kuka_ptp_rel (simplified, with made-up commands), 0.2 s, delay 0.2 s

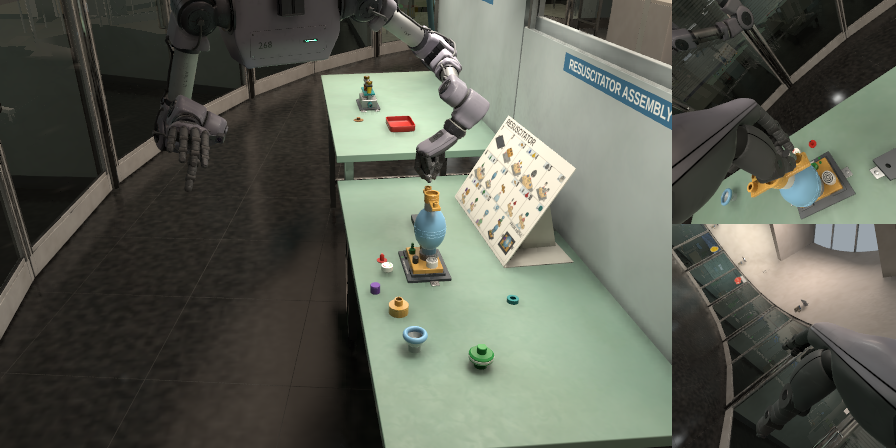R joints -20 14 135 -23 -36 16, 450 -343 472, 69 -31 -65, 71 12 69, 96, tips 15 -12 123, 26 105 124, 5 106 125, -16 106 122, -40 102 103. L joints -25 56 124 86 -81 -85, 242 336 268, 0 0 -100, 31 95 0, 5, tips 15 -34 124, 21 -54 126, 5 -52 124, -12 -43 56, -28 -40 51. Torso joints 645. Base. Camera 1580 -519 916, -82 35 -45, 40 92 -2

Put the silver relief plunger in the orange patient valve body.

R: PTP_REL {A1 0.00, A2 0.06, A3 -0.01, A4 -0.02, A5 -0.01, A6 0.07}
L: PTP_REL {A1 0.07, A2 -0.23, A3 -0.04, A4 -0.15, A5 -0.17, A6 -0.01}
L: GRIP(0.0)
